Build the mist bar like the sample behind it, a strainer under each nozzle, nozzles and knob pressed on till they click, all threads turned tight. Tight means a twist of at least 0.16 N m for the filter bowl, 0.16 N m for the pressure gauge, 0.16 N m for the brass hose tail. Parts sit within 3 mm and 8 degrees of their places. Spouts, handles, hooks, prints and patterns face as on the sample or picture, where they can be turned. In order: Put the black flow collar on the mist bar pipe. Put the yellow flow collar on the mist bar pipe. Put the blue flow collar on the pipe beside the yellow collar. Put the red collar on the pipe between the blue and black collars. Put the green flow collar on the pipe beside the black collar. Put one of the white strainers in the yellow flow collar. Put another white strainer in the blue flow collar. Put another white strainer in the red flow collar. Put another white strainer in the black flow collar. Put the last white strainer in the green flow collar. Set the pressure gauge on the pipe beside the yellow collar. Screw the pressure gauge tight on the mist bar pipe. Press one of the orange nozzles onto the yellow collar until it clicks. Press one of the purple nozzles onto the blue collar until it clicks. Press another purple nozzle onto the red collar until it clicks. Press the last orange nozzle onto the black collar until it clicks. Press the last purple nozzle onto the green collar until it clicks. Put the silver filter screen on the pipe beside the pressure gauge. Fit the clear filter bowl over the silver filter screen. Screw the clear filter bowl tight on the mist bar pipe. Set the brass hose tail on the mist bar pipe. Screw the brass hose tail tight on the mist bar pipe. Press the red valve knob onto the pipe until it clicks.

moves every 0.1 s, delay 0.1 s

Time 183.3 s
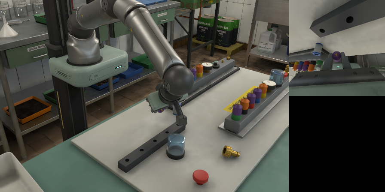C529 R509623455487576564412521457026e473542488

R503493508497494483500
R504493508496494484500
R504493508496493484500
R503493508495493484500
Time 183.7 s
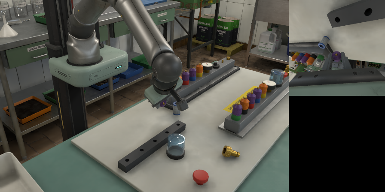C529 R510620459501581559425539447026e466531492

R504493508495493484500
R504493508495493484500
R504493509494493484500
R503493509493493484500
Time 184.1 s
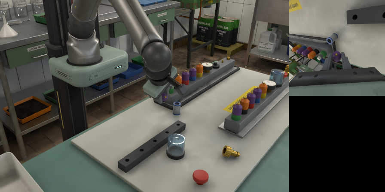C529 R512617463515583553443551436026e459522495

R503493508492493485500
R503494508492493486500
R504494509492493486500
R504494509491493486500
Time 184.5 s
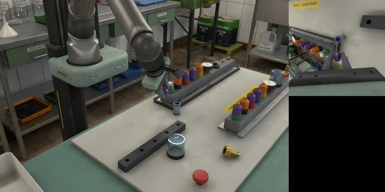C529 R514615467529584545463554424026e452514500

R504493508491493486500
R504493508491493486500
R503494508490493487500
R503494509489493487500
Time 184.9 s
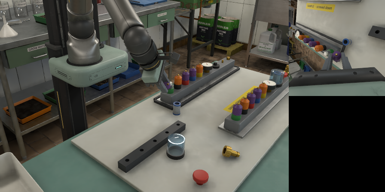C529 R515611471544582536486546412026e445508504

R504493509488493487500
R504493508488493488500
R504494509488493488500
R504494509488493489500
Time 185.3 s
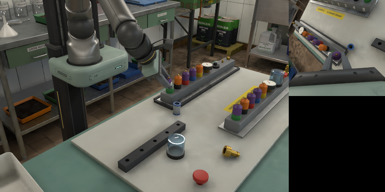C529 R517609474555579528501532405026e438504509

R504494509487494489500
R504495509486494489500
R504496510487494490500
R506498513487495491500e489496506
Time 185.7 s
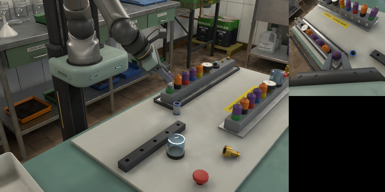C529 R519607479566573517515509402026e432501512

R507501515489496492500e490498503
R504506511493497495500
R501510504
R501508501
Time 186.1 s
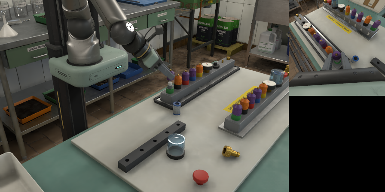C529 R520610483570570513519500402026e428502511

hold
hold
hold
R499500500
hold
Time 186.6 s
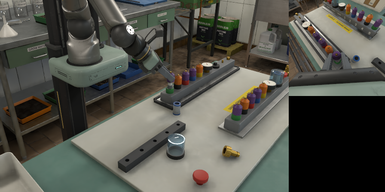C529 R520610483570570513519500402026e428502510

R499501500
R500503500
R500504500
R500505500
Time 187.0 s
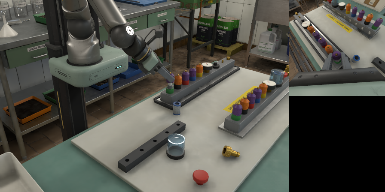C529 R520611483570570513519500402026e428503509

R500505500
R500505500
R499506500
R499506500
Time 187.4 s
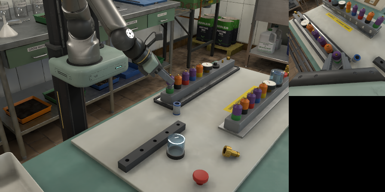C529 R520614483570570513519500402026e428504507

R500505500
R500504500
hold
hold
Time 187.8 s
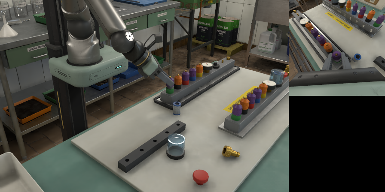C529 R520615483570570513519500402026e427505505

R500505500
R500509500
R500510500
R500511500
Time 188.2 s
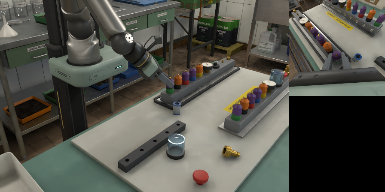C529 R520616483571569513519499402026e427507503

R500510500
hold
R500504500
R500501500
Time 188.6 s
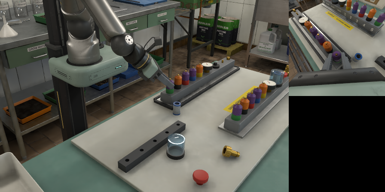C529 R520617483571569513519500402026e427507503

R500500500
R500499500
hold
hold
